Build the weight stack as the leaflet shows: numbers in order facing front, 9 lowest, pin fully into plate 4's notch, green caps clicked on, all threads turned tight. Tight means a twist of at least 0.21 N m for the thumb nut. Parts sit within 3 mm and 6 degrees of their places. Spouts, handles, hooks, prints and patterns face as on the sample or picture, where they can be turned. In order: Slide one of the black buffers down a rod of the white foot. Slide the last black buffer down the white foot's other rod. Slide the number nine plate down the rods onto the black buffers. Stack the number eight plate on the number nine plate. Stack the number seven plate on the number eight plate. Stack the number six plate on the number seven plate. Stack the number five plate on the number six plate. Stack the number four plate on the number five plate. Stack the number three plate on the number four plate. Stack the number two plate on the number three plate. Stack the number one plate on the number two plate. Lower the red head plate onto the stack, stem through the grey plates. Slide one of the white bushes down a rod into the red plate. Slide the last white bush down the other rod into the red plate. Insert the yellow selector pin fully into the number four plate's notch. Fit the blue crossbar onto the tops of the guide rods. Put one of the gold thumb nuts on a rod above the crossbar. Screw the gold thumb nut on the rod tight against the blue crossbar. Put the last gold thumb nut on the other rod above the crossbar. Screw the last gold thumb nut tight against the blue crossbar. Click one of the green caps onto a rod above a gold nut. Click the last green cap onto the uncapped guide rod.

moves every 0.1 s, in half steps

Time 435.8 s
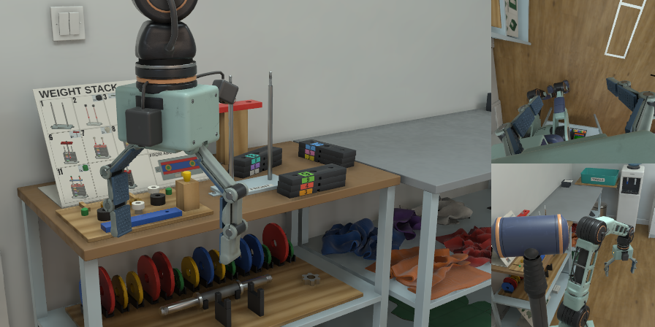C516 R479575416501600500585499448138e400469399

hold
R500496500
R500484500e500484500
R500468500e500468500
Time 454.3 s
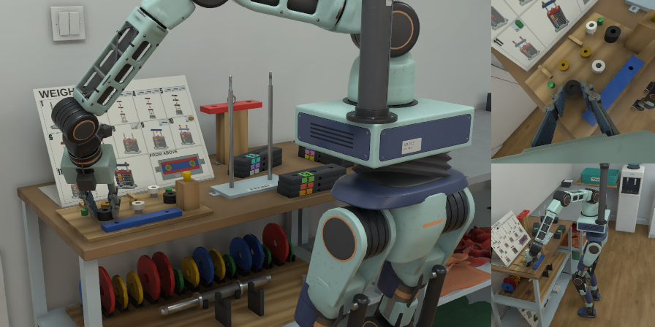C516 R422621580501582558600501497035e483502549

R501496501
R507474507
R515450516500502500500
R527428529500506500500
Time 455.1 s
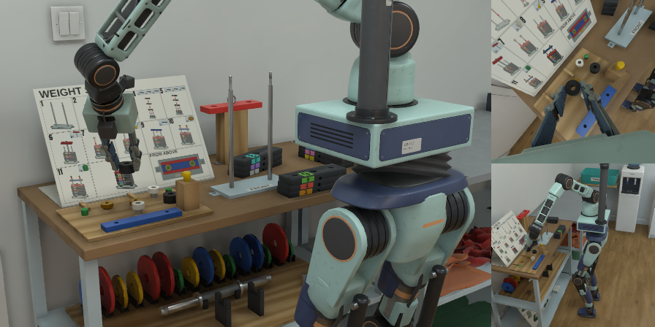C516 R435595592505582557599502490035e493478554

R556418549500512497500
R558422547503512497500
R559422549503512497500
R559424549501512499500
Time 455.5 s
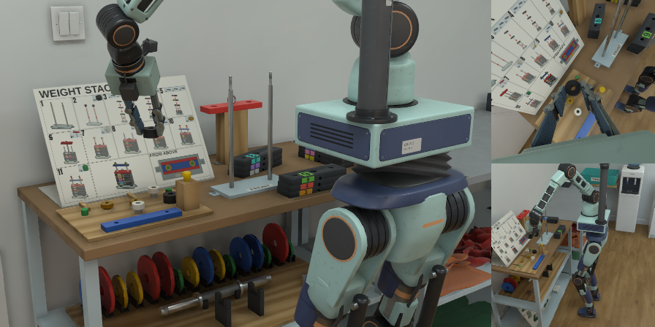C516 R447578603510581557598501481035e504463559

R560424550501512499500
R562426549501512499500
R563428548501514499500
R565428549501514499500
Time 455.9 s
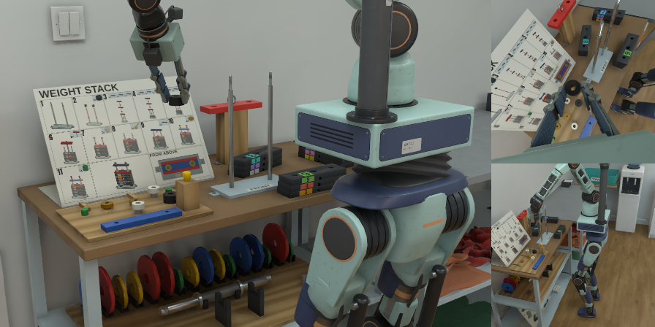C516 R461562614515581556596501472035e517451564

R563432550501512499500
R567436552501514499500
R572440554501514499500
R577450557500514497500
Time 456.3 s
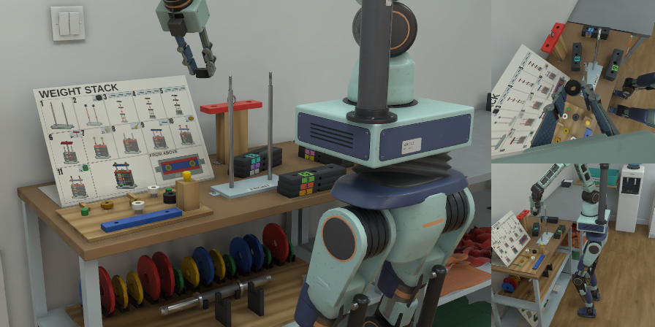C516 R477548625521581555593501463035e531443568

R579464555499514499500
R565484543499512501500
R548498529500510500500
R526502514
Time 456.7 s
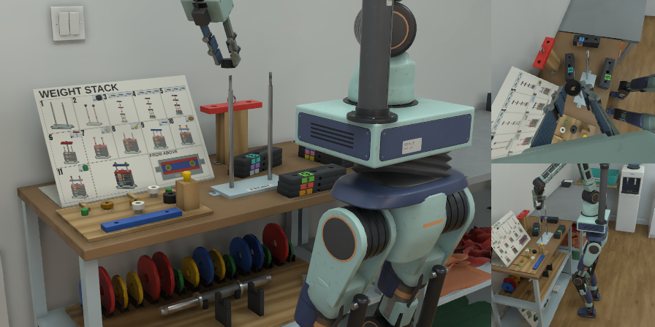C516 R490545634525582552589501455035e541439571

R510502507500502500500
R503500503
hold
hold
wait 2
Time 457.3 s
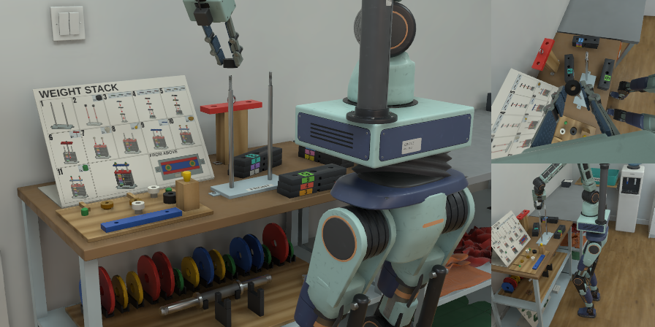C516 R490545634525582552589501455035e542439571

R500518500
R500536500
R500546500
R500548500
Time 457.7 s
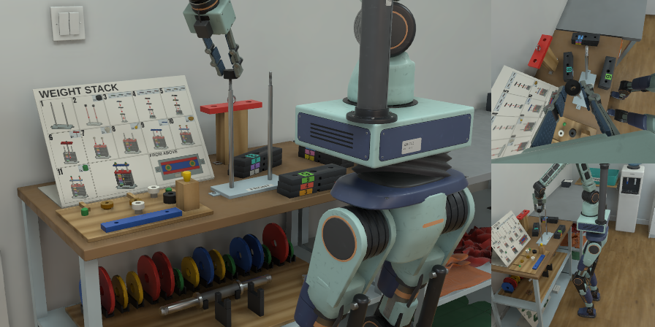C516 R490553634525582552589501455035e537441572

R500542500
R500536500
R500528500
R500520500
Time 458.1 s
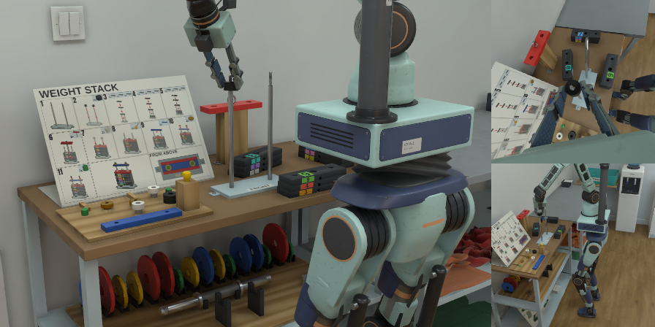C516 R491559634525581552589501455035e532443572

R500516497
hold
hold
hold
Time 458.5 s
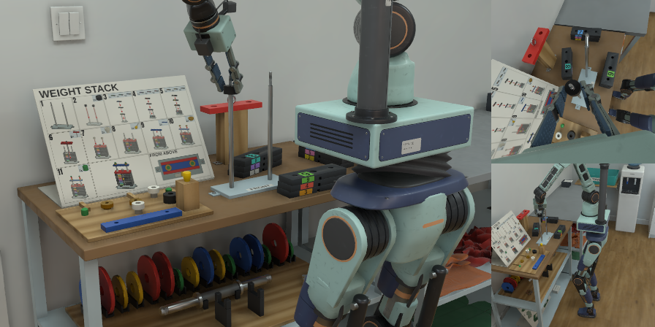C516 R490561634525582552589501455035e531443572

R501520501
R501546501
R501572501
R501590501
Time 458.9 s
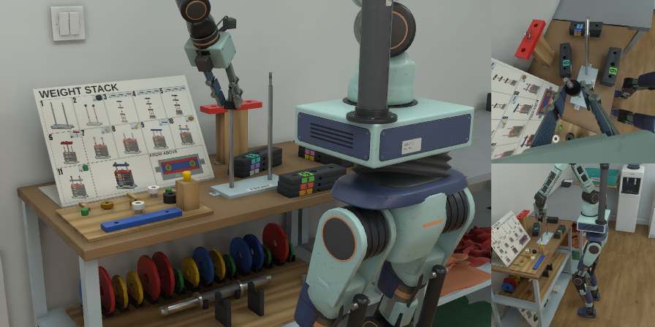C516 R490573634525582552589501455035e524447572

R501596501
R501598501
R503596500
R503598500
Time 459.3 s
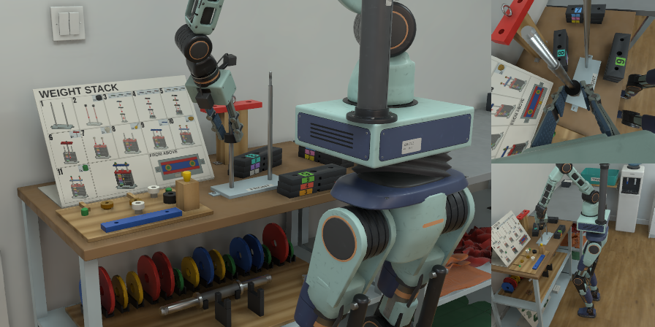C516 R490594634525582552589501455035e508458572

R501598501
R501596501
R501592501
R501584501
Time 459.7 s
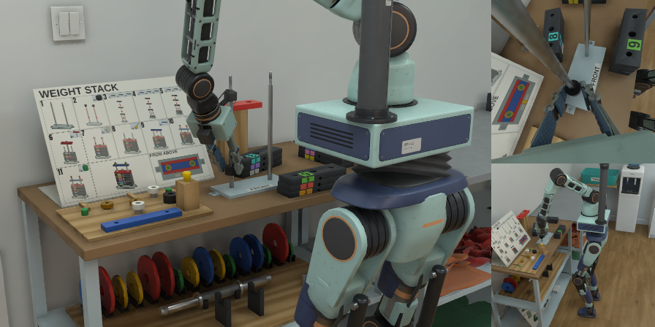C516 R490615634525582552590501455035e494475570

R501562501
R501538501
R503518500
hold
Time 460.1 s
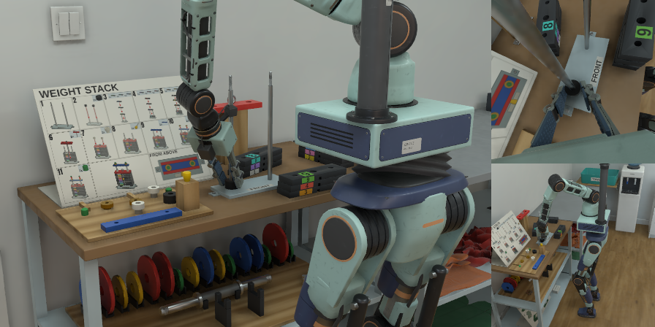C516 R490622634525582552590501456035e489483569

hold
R501504501500500500521
hold
hold
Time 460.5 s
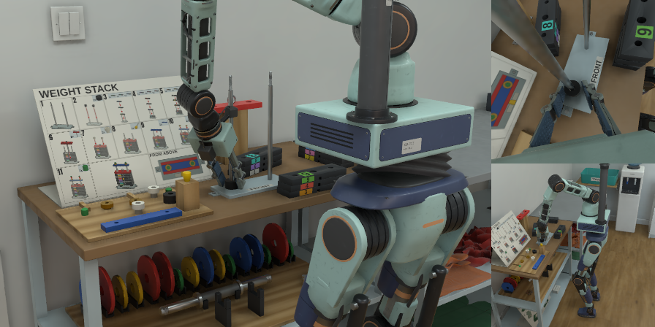C516 R490622634525582552590501455048e488484569

R499498499
R499498499
hold
R493492496500504500500
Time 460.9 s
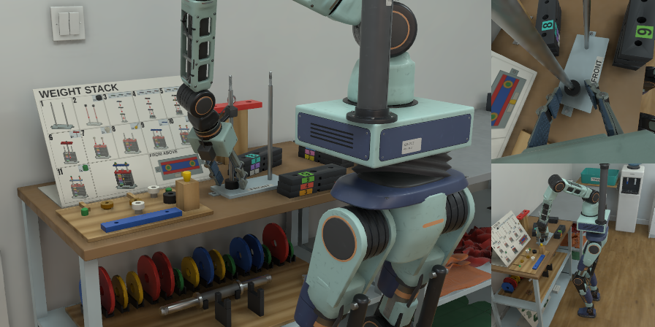C516 R490622634525582552589501455056e488484568

R481474485500510500500e515474525
R464466479500520500500e517472533
R451466480500530500500
R445472482500536500500
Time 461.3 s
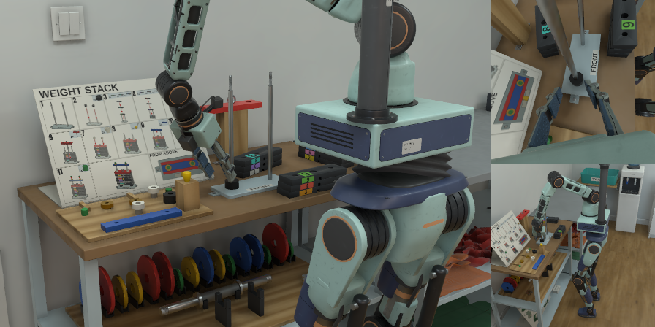C516 R482615630533582547580502440056e491479574

R444476487500538500500
R445482488500538500500
R445488488500538500500
R444492489499536501500
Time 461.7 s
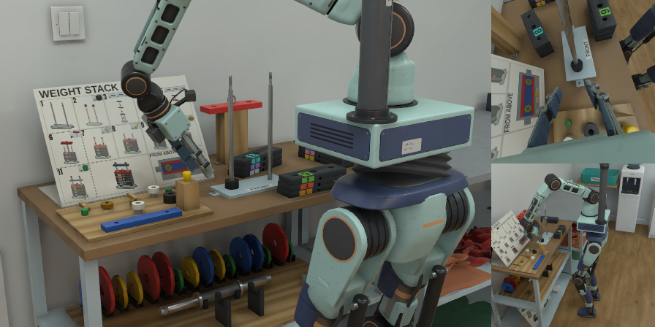C516 R470611627545582535559502420056e489484580

R444494489499536501500
R444496487499536501500
R443498480499536501500
R446498474500538503500
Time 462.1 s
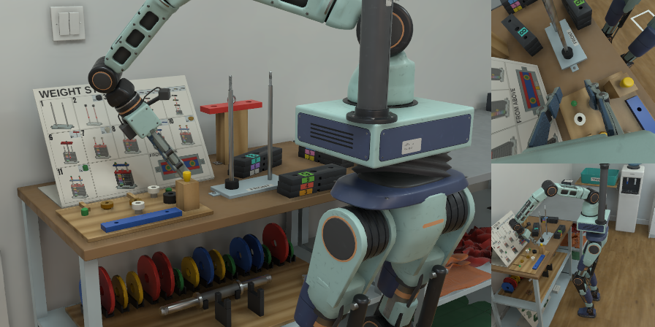C516 R457610623553583520535501406056e485495585

R450498470501538501500
R456500464500536500500
R466502458500536500500
R479504460500532500500
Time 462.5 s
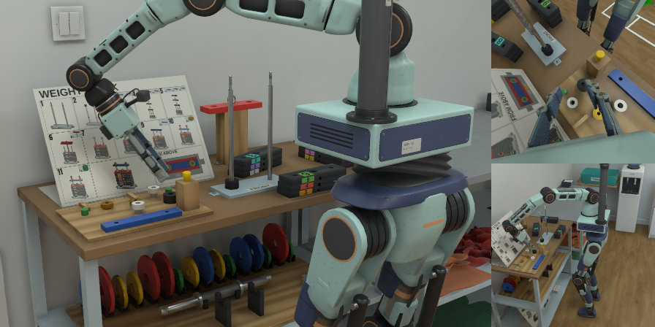C516 R449610615556583505507502400056e482507587

R491506467499524499500
R499506479499516499500
R502504490
R500500497500502500500
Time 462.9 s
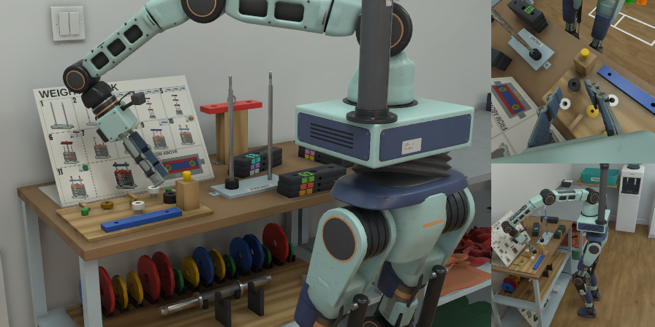C516 R448611611557582499497501400056e482511588

hold
hold
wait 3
R507514499
R513530499
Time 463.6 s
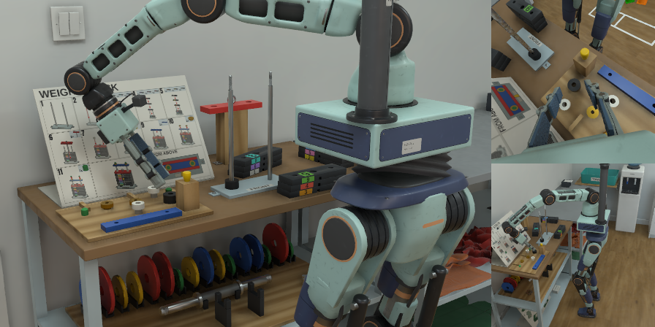C516 R449613611557582499497501400056e482511588

R517538498
R517540498
R514532498
R510524499
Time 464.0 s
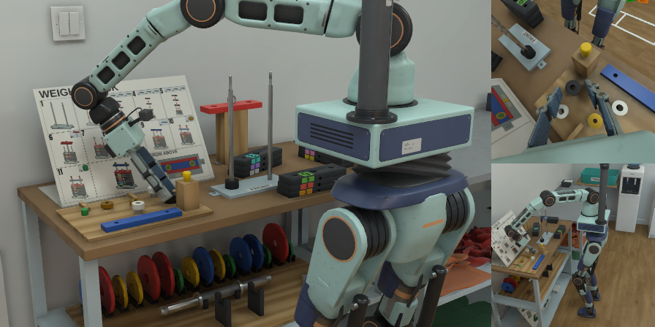C516 R453621610557582499497501400056e481513588

R506512500501502501500
hold
R500498500500500500500
hold
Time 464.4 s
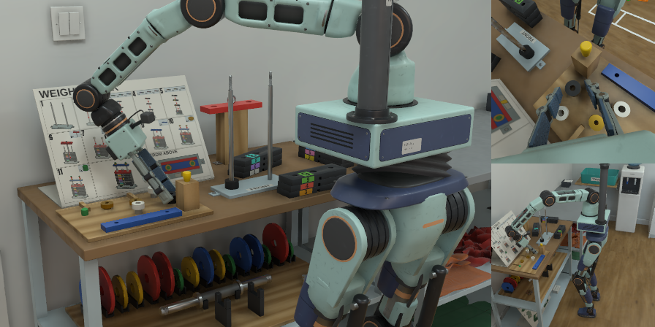C516 R453622610557582499497501400056e481513588

hold
R500500500500500500460
R500500500500500500460
R500500500500500500460
R500500500500500500460
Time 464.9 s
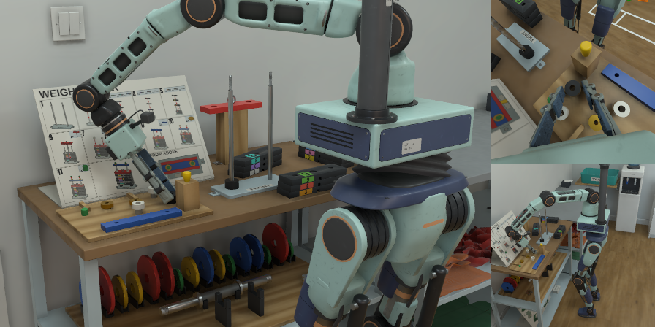C516 R453622610557582499497501400037e481513588

R500500500500500500463
hold
R500496503
R504478510499492501500e507472507
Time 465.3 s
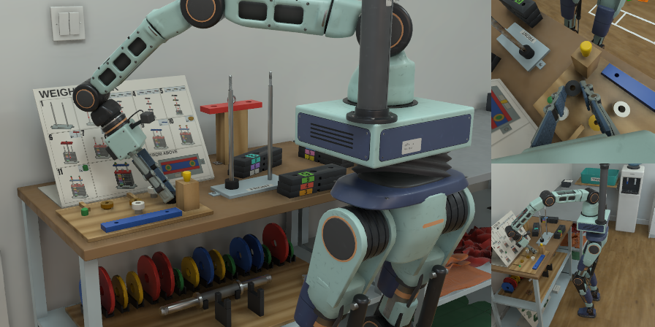C516 R453621611557582499497501400035e481513588

R508460514500488503500
R507468510500492503500
hold
hold
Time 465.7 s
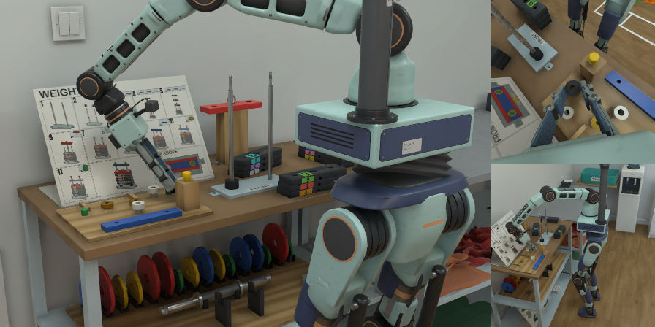C516 R454616613555583502503501400035e483506588

hold
R509472519500484503500
R518444537498468504500
R521434543498464507500
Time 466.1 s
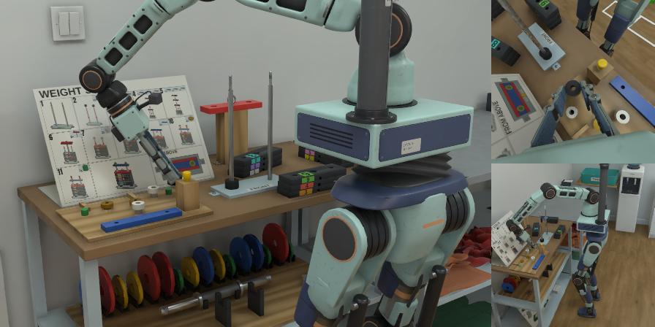C516 R456610617553584508515501401035e485498587

R522438545498464504500
R521442543498462504500
R521446543498464504500
R521448540498464504500
